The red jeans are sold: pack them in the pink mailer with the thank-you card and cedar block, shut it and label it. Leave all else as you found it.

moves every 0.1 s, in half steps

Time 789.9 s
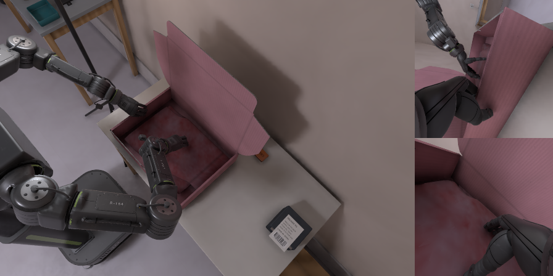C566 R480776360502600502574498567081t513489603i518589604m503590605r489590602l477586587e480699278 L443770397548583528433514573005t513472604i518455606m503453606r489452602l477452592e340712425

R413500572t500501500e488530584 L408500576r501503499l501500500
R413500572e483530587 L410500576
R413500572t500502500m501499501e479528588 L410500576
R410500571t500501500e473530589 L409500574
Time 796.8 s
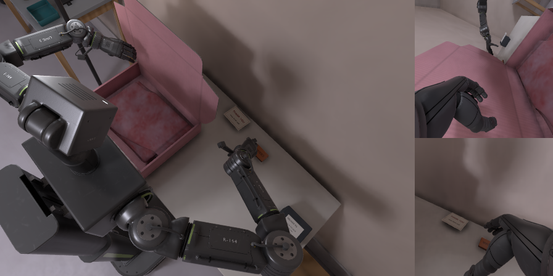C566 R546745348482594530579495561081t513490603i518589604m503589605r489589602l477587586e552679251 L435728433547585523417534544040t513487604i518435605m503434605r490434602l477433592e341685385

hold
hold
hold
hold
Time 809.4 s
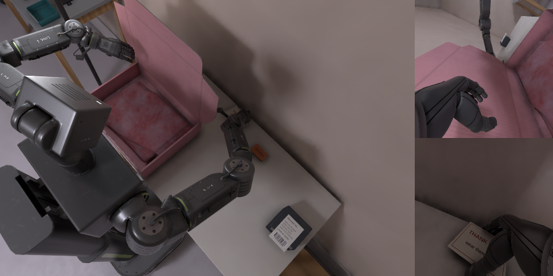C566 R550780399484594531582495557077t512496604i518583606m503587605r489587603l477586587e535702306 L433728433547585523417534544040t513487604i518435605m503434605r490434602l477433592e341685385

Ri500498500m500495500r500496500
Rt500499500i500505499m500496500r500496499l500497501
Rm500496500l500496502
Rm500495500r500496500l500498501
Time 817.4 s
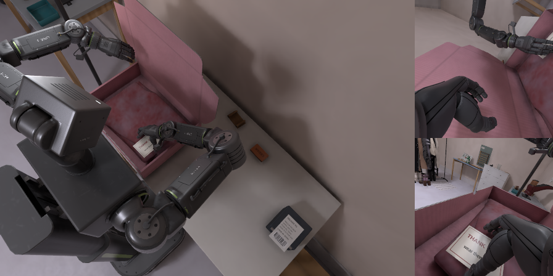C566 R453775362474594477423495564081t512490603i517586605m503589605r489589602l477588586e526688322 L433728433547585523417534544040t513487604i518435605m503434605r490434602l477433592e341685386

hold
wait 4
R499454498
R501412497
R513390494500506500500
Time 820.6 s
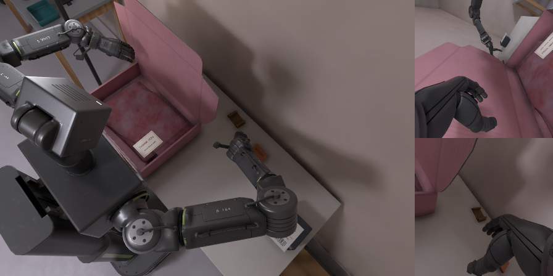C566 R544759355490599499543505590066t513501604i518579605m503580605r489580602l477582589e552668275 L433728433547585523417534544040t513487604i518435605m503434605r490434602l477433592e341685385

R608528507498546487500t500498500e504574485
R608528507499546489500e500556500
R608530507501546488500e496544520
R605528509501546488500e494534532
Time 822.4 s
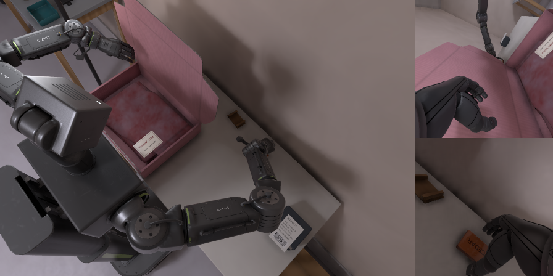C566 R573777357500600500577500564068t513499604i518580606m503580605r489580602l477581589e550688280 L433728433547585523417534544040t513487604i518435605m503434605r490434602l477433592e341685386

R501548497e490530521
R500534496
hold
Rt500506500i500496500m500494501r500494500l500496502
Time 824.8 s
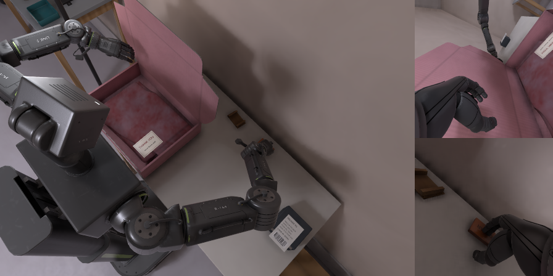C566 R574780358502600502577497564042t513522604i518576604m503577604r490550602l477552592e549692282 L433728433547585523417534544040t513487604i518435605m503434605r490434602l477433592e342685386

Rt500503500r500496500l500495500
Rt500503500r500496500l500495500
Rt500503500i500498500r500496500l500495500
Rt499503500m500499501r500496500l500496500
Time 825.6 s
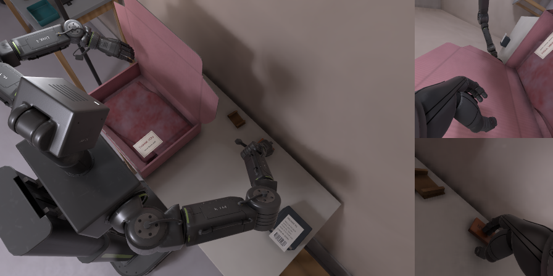C566 R574780358502600502577497564036t513530605i518577605m503578604r490542602l477544592e549692282 L433728433547585523417534544040t513487604i518435605m503434605r490434602l477433592e342685386

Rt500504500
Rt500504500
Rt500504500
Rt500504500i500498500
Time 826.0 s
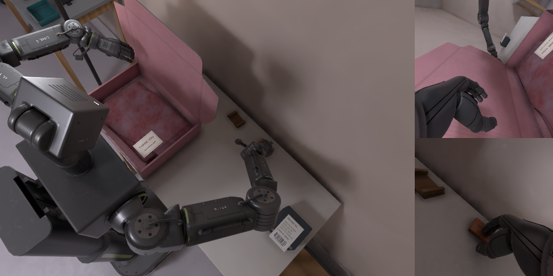C566 R574780358502600502577497564032t513534605i518577605m503578604r490542602l477544592e549692282 L433728433547585523417534544040t513487604i518435605m503434605r490434602l477433592e342685386

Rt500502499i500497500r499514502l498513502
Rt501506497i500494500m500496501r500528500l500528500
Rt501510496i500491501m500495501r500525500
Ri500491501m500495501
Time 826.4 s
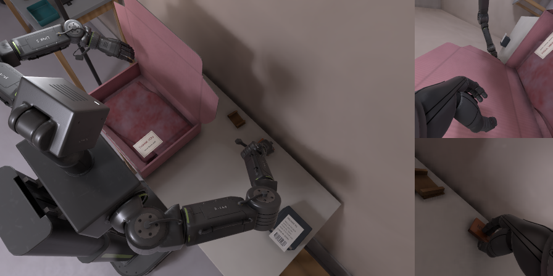C566 R574780358502600502577497564024t514540602i518576605m503577604r489565603l476567593e549692282 L433728433547585523417534544040t513487604i518435605m503434605r490434602l477433592e342685386

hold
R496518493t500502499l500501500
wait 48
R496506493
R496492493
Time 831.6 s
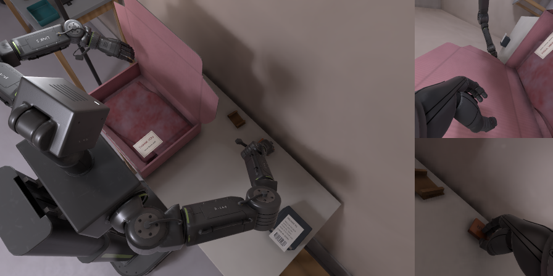C566 R574780358502600502577497564018t514545600i517576605m503576604r489570603l477572592e549691282 L433728433547585523417534544040t513487604i518435605m503434605r490434602l477433592e342685386

R496480493
R497470495t499490502i500496500
R503468501499498503500t500493501i500497500m500498500r500499500l500499500
R505476506t500486502i500499500m500499500
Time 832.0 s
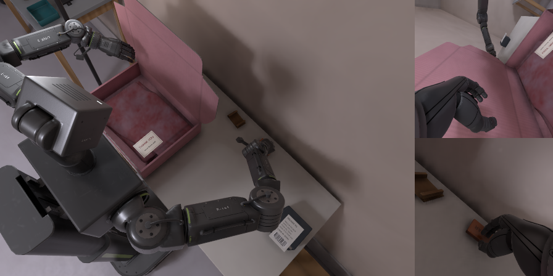C566 R574776357500600500577500564019t513539601i518569606m503573605r489570603l477571592e550688281 L433728433547585523417534544040t513487604i518435605m503434605r490434602l477433592e341685385

R512486510500496500500t499482503i500495500m500495500r500495500l500496500
R515490513500496500500t499479503i500495500m500490501r500494500l499496500
R515490513500496500500l500496500
R515490513t500489501i500500499m500497500r500500499l500499500
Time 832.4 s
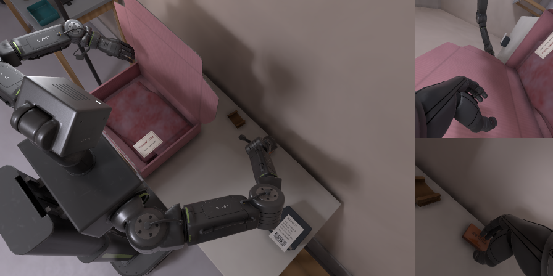C566 R576774360500600500575500566032t513519605i517564606m503564606r489564603l477567592e550687282 L433728433547585523417534544040t513487604i518435605m503434605r490434602l477433592e341685385

R514488511500496500500t500491500i500505500m500504500r500504500l500504500
R514490511t500497500i500501500m500501500r500501500l500501500
R515490513500496500500t500494500i500505500m500505500r500505500l500505500
R515490513502496499500t500498500i500501500m500502500r500502500l500501500
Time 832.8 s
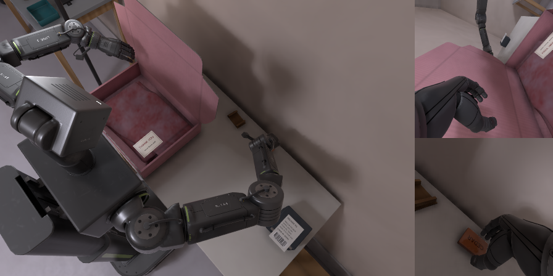C566 R578773362500600500574500567041t512513605i517566605m503566606r489566602l477569592e549686284 L433728433547585523417534544040t513487604i518435605m503434605r490434602l477433592e341685385

R515490513t500493500i500507500m500508500r500507500l500506499e495490518
R516490510502496499500t500489500i500511500m500511500r500511500l500509498e496490520
R510492506e497492517
Re498500505
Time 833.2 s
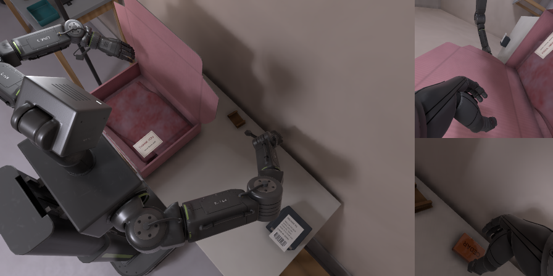C566 R581771364500600500573500569063t512502605i518577605m503577606r489578602l477579590e549685287 L433728433547585523417534544040t513487604i518435605m503434605r490434602l477433592e341685385

R500498500500500500500i500502500l500502499
hold
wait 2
Rl500499500
hold
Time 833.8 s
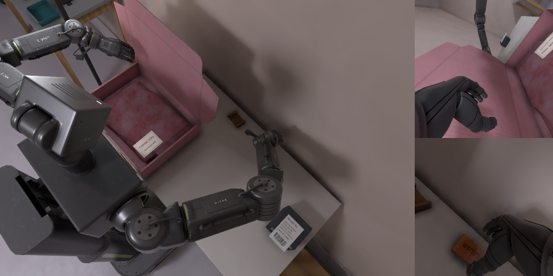C566 R581771365500600500573500569067t512499605i518580605m503579606r489580602l477580589e549685287 L433728433547585523417534544040t513487604i518435605m503434605r490434602l477433592e341685385

R500500496l500501500
Rl500501500
hold
R498500496
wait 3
R496514497
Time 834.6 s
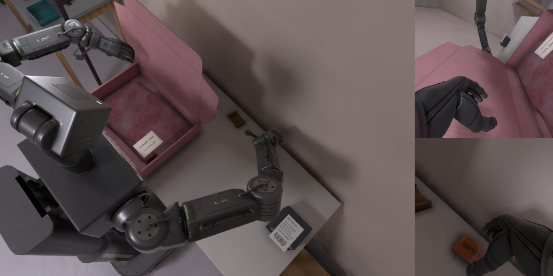C566 R581771364500600500573500569067t512499605i518580605m503579606r489580602l477581589e549685287 L433728433547585523417534544040t513487604i518435605m503434605r490434602l477433592e341685385

R496532496
R496542496
R497542495
R496542497
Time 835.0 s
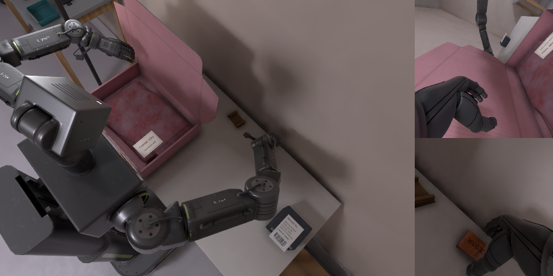C566 R581777364500600500573500569067t512499605i518580605m503579606r489580602l477581589e548689288 L433728433547585523417534544040t513487604i518435605m503434605r490434602l477433592e341685385

R496538497
R499526498
hold
R501502497
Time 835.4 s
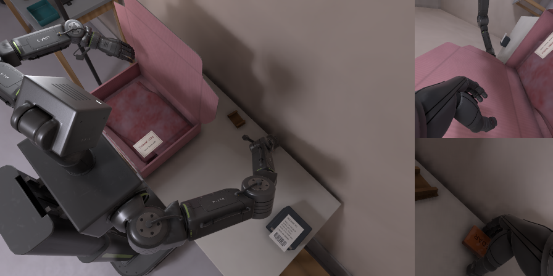C566 R580782364500600500573500569067t512499605i518580605m503579606r489580602l477581589e546693289 L433728433547585523417534544040t513487604i518435605m503434605r490434602l477433592e341685385

Rt500501500i500498500m500498500r500497500
Rt500504500i500496500m500495500r500495500l500499501
Ri500496500
Rt500503500i500496500m500495500r500495500l500497501
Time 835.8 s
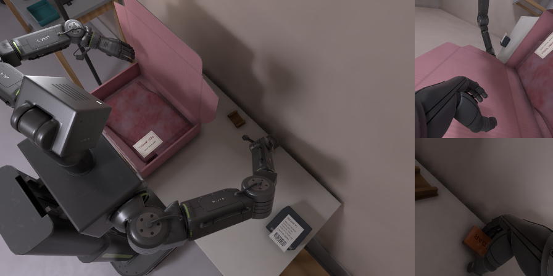C566 R580782364500600500573500569060t513503605i518576605m503575606r489575602l477579590e546693289 L433728433547585523417534544040t513487604i518435605m503434605r490434602l477433592e341685385

Rt500503500i500495500m500495500r500495500l500495502
Rt500503500m500495500r500495500l500495501
Rt500503500i500495500m500495500r500495500l499495500
Rt500503500i500495500m500495500r500495500
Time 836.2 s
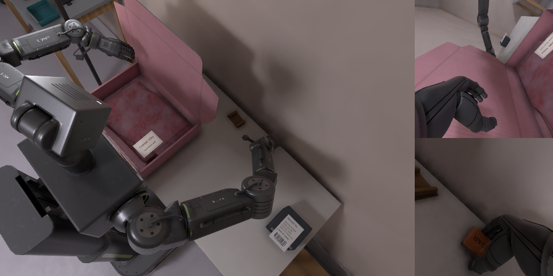C566 R580782364500600500573500569051t513506605i518570605m503569606r489569602l477571592e546693289 L433728433547585523417534544040t513487604i518435605m503434605r490434602l477433592e341685385

Rt500503500i500495500m500494500r500495500l500496500
Rt500503500i500495500m500494500r500495500l500494500
Rt500504500i500495500m500494500r500495500
Ri500495500m500494500r500495500l500495500
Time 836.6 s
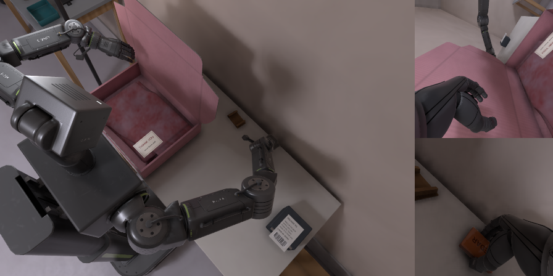C566 R580782364500600500573500569043t513508605i517565605m503563606r489563602l477566592e546693289 L433728433547585523417534544040t513487604i518435605m503434605r490434602l477433592e341685385

Rt500499500i500495500m500499499r500495500l500495500
Rt500502500i500499500m500498499r500495500l500493500
Rt500508499i500498499m501498499r500499500
Rt500514499i500497499m501496499r500499500
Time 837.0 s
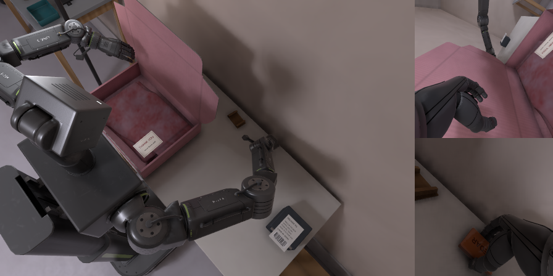C566 R580782364500600500573500569042t513508605i517562605m503561605r489560603l477559592e546693289 L433728433547585523417534544040t513487604i518435605m503434605r490434602l477433592e341685385

Rt500515499i500495499
Ri500493499m500494499
Rr501497499l500499500
hold
Ri500494499
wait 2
R494472496
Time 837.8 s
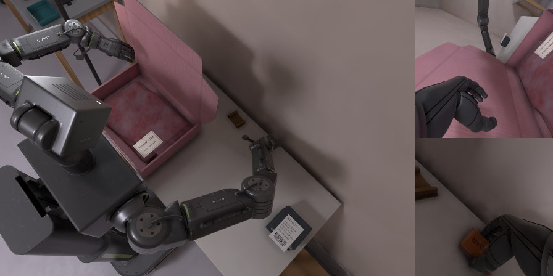C566 R580782364500600500573500569041t513508605i518562605m503561606r490560602l477557592e546693289 L433728433547585523417534544040t513487604i518435605m503434605r490434602l477433592e341685385

R484448495500498500500e514456484
R460432491500492500500e521446470
R434434484500488500500e521448461
R410440480500482500500e518454455
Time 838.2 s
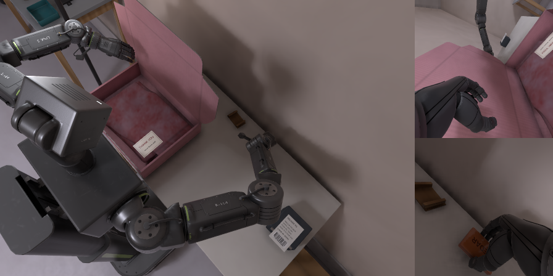C566 R575773363501600500570500571041t513508605i518562605m503561606r490560602l477557592e549686285 L433728433547585523417534544040t513487604i518435605m503434605r490434602l477433592e341685385

R395444478501480502500
R384450477501476502500
R374454475499476503500
R370456475498474501500
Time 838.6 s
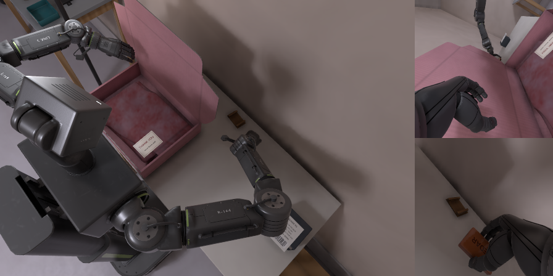C566 R557765360501600501561499579041t513508605i518562605m503561606r490560602l477557592e552680277 L433728433547585523417534544040t513487604i518435605m503434605r490434602l477433592e341685385

R366458473498474501500e504478485
R367458474501472502500e501482493
R365458475501472502500e501480502
R366460481499472503500
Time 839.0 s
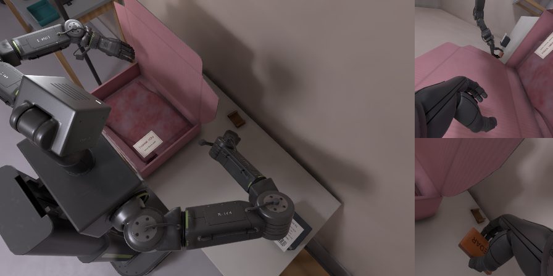C566 R532757356501600501546499589041t513508605i518562605m503561606r490560602l477557592e552677275 L433728433547585523417534544040t513487604i518435605m503434605r490434602l477433592e341684386

R368464490498474501500
R373468505498474501500
R376474521500474500500t498514498r500499500e486494571
R381480539501472502500e475496590
